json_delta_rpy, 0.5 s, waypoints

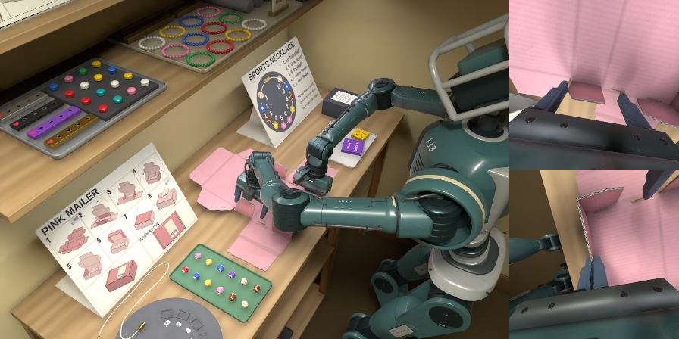R 417 54 62, -1 26 -97, 100 0 -1, 2. L 574 150 57, 18 0 -98, -98 1 -18, 91. Base. Camera 30 980 1098, 40 -63 -66, -84 -54 0

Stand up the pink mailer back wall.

{"right": {"position": {"x": 2.0, "y": -0.3, "z": -7.0}, "rotation": {"roll": -0.3, "pitch": 0.0, "yaw": -0.9}, "grip": 0.00}, "left": {"position": {"x": -36.2, "y": 0.5, "z": 23.9}, "rotation": {"roll": -0.1, "pitch": 7.9, "yaw": -0.1}, "grip": 0.71}, "base": {"forward": -0.1, "left": 0.0, "turn_left": 0.0}}
